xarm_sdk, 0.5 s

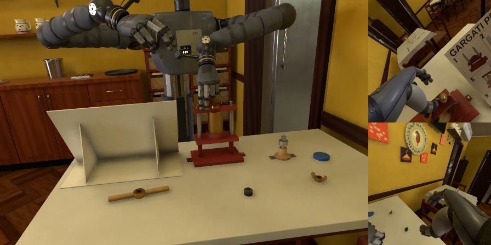R 526 -248 435, 21 54 -81, 93 15 34, 59, tips 15 10 124, 24 84 125, 6 84 125, -10 40 66, -22 39 60. L 426 -89 234, 0 0 -100, -90 43 0, 49, tips 13 -14 125, 24 -78 125, 6 -79 126, -10 -40 66, -22 -39 60. Camera 1201 -457 465, -89 33 -33, 37 93 -6
right.set_servo_cartesian([525.9, -248.1, 435.1, 157.5, -28.2, 110.4])
right.set_gripper_position(527)
right.move_thumb(14.7, 9.5, 124.3)
right.move_index(23.9, 83.7, 125.5)
right.move_middle(6.0, 84.3, 125.3)
right.move_ring(-9.9, 40.5, 65.8)
right.move_little(-21.5, 38.9, 59.6)
left.set_servo_cartesian([425.9, -88.8, 234.0, -179.9, -0.1, -115.7])
left.set_gripper_position(437)
left.move_thumb(13.1, -14.1, 124.5)
left.move_index(24.0, -78.1, 125.4)
left.move_middle(5.9, -78.6, 125.6)
left.move_ring(-9.7, -40.5, 65.8)
left.move_little(-21.6, -39.0, 59.8)

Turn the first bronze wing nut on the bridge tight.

right.set_servo_cartesian([526.3, -248.2, 434.9, 157.6, -28.2, 110.4])
right.set_gripper_position(523)
right.move_thumb(14.7, 9.4, 124.3)
right.move_index(24.0, 84.0, 125.5)
right.move_middle(6.0, 84.4, 125.3)
right.move_ring(-9.9, 40.5, 65.7)
right.move_little(-21.2, 39.0, 59.1)
left.set_servo_cartesian([436.3, -97.6, 233.7, -179.8, -0.1, -115.7])
left.set_gripper_position(397)
left.move_thumb(14.0, -18.4, 123.5)
left.move_middle(5.9, -78.8, 125.7)
left.move_ring(-9.7, -40.2, 66.0)
left.move_little(-21.5, -39.0, 59.9)
